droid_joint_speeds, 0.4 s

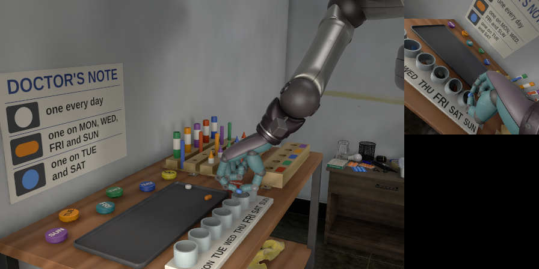R joints 63 94 47 123 15 -55 -81, 435 -25 41, 0 0 -100, 100 -5 0, 2, tips 18 34 106, 19 57 108, 6 44 67, -10 41 59, -22 40 54. Torso joints 803. Base. Camera 320 747 362, 24 -94 -24, -97 -25 0

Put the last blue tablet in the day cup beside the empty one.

[0.01, 0.00, -0.02, 0.01, -0.02, 0.00, 0.01, 1.00, 0.000, 0.000, 0.000, 0.000, 0.000, 0.000, 0.000, 0.000, 0.000, 0.000, 0.000, 0.000, 0.000, 0.000, 0.000, 0.000, 0.000, 0.000, 0.000]
